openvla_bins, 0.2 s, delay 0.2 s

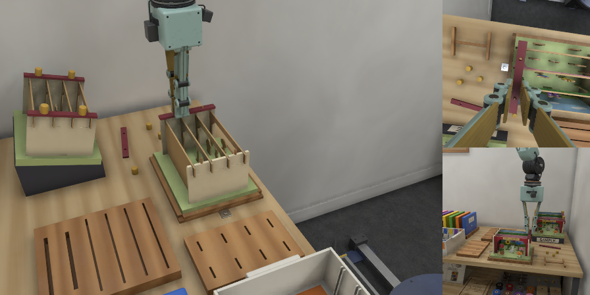R -97 -98 953, -1 81 59, 40 54 -74, 15. Base. Camera 639, 1 -81 -59

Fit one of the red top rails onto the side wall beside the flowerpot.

128 128 128 128 128 128 43 128 128 128
